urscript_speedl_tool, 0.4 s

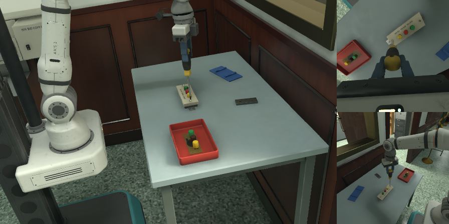R 13 447 1113, 0 100 0, 36 0 93, 31. Base. Camera 1414, -6 51 86, 99 12 0

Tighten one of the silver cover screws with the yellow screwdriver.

speedl(in_tool([0.004, 0.007, 0.000, 0.00, 0.00, -2.16]), a=5)
rq_move(205)
set_base([0.000, 0.000, 0.000])
